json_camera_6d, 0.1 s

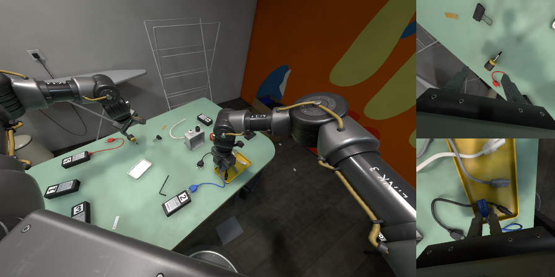R 66 142 673, 1 70 72, 62 56 -55, 14. L -404 -55 726, -24 32 92, -38 84 -39, 74. Base. Head 14 46. Camera 614, 0 -70 -72
{"right": {"position": [0.066, 0.142, 0.673], "rotation": [0.781, -0.452, 0.431, 0.625, 0.556, -0.548], "gripper": 0.014}, "left": {"position": [-0.404, -0.055, 0.726], "rotation": [0.891, 0.446, 0.079, -0.384, 0.837, -0.391], "gripper": 0.074}, "base": [0.000, 0.000, 0.000], "head": [0.244, 0.801]}

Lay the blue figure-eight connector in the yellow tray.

{"right": {"position": [0.069, 0.150, 0.682], "rotation": [0.775, -0.458, 0.436, 0.632, 0.553, -0.543], "gripper": 0.024}, "left": {"position": [-0.404, -0.055, 0.726], "rotation": [0.891, 0.446, 0.079, -0.384, 0.837, -0.391], "gripper": 0.074}, "base": [0.000, 0.000, 0.000], "head": [0.242, 0.802]}
